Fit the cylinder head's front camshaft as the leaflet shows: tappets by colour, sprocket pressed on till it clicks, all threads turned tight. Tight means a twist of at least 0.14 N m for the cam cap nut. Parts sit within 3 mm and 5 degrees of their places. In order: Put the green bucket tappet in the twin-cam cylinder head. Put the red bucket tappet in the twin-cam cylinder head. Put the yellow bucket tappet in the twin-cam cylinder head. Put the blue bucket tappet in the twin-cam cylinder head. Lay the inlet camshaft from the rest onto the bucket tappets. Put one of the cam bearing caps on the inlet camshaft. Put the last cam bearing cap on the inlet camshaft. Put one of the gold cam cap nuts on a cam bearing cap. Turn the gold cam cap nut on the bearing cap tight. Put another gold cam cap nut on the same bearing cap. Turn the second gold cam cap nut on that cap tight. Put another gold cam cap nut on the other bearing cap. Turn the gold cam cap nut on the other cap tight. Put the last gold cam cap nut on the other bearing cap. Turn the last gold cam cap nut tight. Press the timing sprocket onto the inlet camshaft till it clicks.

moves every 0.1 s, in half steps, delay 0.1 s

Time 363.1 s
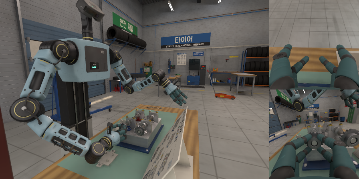C510 R480584426541498591591506459012t519487631i519515631m481515630r481487631e398538373 L574552452565571473460502408112t519566631i519434631m481478632r481523631e493539522

Ri502487494m502489495r502512495
Ri502486494m502489495r502512495
Ri502487494m502489496r502512495
R498498499i502487494m502489496r502512495
Ri502487494m502489496r502512495
Ri502487495m502489496r502512495
Ri502487495m502489496r502512495
R497498501i502487495m502489496r502512495
Ri502486495m502489496r502512495
Ri502486495m502489496r502512495
Ri502486495m502489496r502512496
Ri502486495m502489496r502512496
Rt499504499i501493498m501494498r501506498
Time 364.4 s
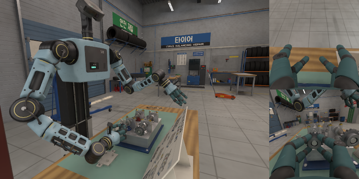C510 R480584426541498591591506459014t519486631i519516631m481515631r481486631e398538373 L574552452565571473460502408112t519566631i519434631m481478632r481523631e493539522

Rt500501500i500500499m500499500r500500499
Rt500498500i500502500m500502500r500498500
Rt500496500i500504500m500504500r500496500
Rt500490500i500508500m500509500r500491500
Rt500489500i500509500m500510500r500490500
R499500502t500493500i500506500m500509500
Rt500498500i500502500m500502500r500496500
Rr500499500
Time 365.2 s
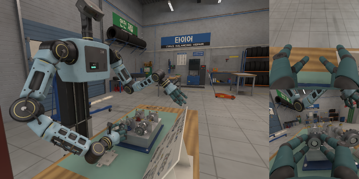C510 R480584426541498591591506459033t519475631i519525631m481525631r481476631e398538373 L574552452565571473460502408112t519566631i519434631m481478632r481523631e493539522

Ri500499500r500501500
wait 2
R488500478t500488500i500512500m500512500r500488500 L499488523
R476498458t500481500i500519500m500518500r500481500 L500476548
R462490441m500517500 L500458584
R449476440 L499444612
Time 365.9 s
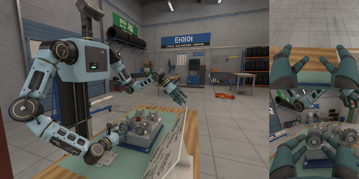C510 R479584423541498591591506459049t519467631i519532632m481532631r481468631e397537372 L574551454565571473460502408112t519566631i519434631m481478632r481523631e492539524

R431452446 L500434632
R412430455e416436461 L500428643e490472593
R399414461e400420465 L501426645
R394406463e395416481 L500426647
R399406467e400418496 L499428640
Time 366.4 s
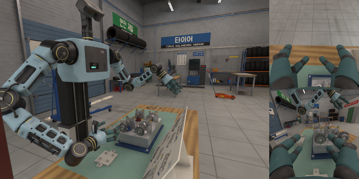C510 R465575412542498591591506458070t519457631i519543631m481542631r481457631e383527365 L575538480565571472460501408112t519566631i519434631m481478632r481523631e490535541

R406414470e409428512 L499434629
R426432476e425448523 L500446604
R445450482e446468527 L500460578
R468470489e467486523 L501476546
hold
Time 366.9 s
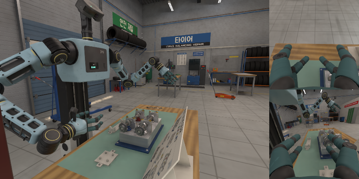C510 R448559406541499591591506459070t519457631i519543631m481542631r481457631e366513366 L575526504565571472459501409112t519566631i519434631m481478632r481523631e486530553

hold
hold
hold
R497500501
hold
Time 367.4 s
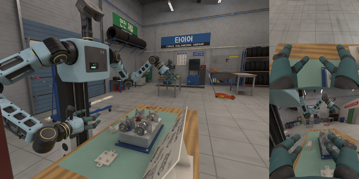C510 R446557405541498591591506459070t519457631i519543631m481542631r481457631e364512368 L575524507565571473460502408112t519566631i519434631m481478632r481523631e486529554

hold
R497500501
hold
hold
hold
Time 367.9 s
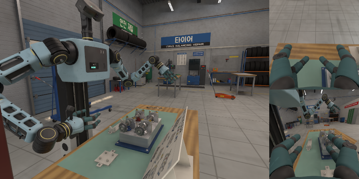C510 R446557405541497591591506459070t519457631i519543631m481542631r481457631e364512368 L575524507565571473460502408112t519566631i519434631m481478632r481523631e486529554

done
